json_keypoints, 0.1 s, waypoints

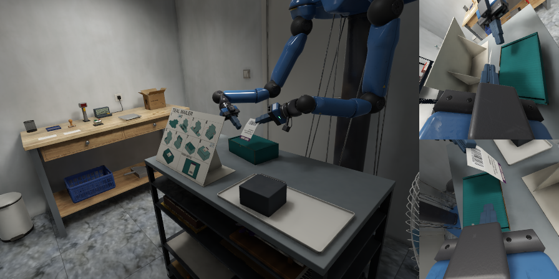R 534 -172 145, -7 78 -62, 100 6 -5, 0. L 505 -33 197, 51 -77 -38, -65 -6 -75, 0. Base. Camera 1144 865 500, -37 -87 -33, -90 42 -9
{"right": {"points": [543.3, -265.9, 219.3, 524.4, -172.4, 145.8, 544.4, -171.2, 144.9]}, "left": {"points": [443.9, 59.8, 242.5, 498.6, -33.7, 189.7, 511.8, -32.3, 205.0]}, "base": [0.0, 0.0, 0.000]}

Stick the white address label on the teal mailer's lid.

{"right": {"points": [542.7, -264.6, 219.9, 524.0, -172.2, 145.1, 543.9, -171.0, 144.1]}, "left": {"points": [425.8, 18.0, 221.2, 476.7, -77.0, 167.7, 490.0, -76.2, 182.6]}}
